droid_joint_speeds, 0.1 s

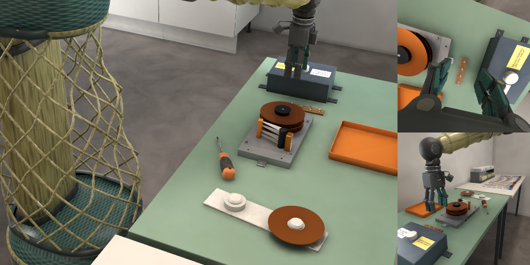R joints 89 8 72 79 -87 -72 71, 772 165 960, -1 1 -100, 1 100 1, 63. Torso joints 809. Camera 1088 -1362 1701, -32 78 -54, 92 40 3

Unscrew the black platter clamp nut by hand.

[0.03, 0.34, -0.09, 0.24, -0.03, 0.10, 1.84, 0.41, -0.003]
